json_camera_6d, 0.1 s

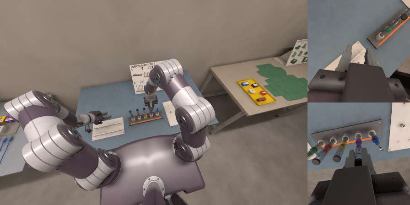R -22 38 815, 0 55 84, 97 -19 13, 18. L -350 97 779, 41 -5 91, 80 50 -33, 34. Base. Camera 886, 0 -54 -84
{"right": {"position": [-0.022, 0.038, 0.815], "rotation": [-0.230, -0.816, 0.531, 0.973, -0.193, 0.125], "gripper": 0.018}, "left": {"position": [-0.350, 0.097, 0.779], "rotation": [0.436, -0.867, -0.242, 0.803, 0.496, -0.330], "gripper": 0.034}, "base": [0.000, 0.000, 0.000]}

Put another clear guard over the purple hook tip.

{"right": {"position": [-0.022, 0.045, 0.826], "rotation": [-0.230, -0.818, 0.527, 0.973, -0.191, 0.127], "gripper": 0.000}, "left": {"position": [-0.350, 0.097, 0.778], "rotation": [0.437, -0.866, -0.242, 0.803, 0.497, -0.330], "gripper": 0.034}, "base": [0.000, 0.000, 0.000]}
